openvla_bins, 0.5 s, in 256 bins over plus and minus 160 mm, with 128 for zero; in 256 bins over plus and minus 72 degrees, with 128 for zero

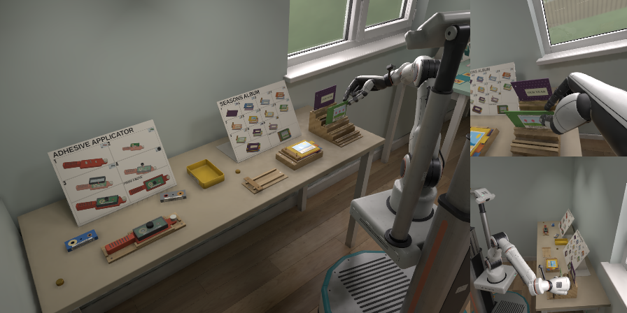R 581 -289 1783, -66 74 13, -45 -54 71, 2, tips 22 49 177, 22 83 178, 9 62 106, -14 57 94, -30 56 85. Base. Camera 924, -4 -84 -54

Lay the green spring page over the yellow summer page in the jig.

124 133 129 128 128 128 3 128 129 128 128 126 128 128 128 128 128 128 128 128 128 128 128 128 128
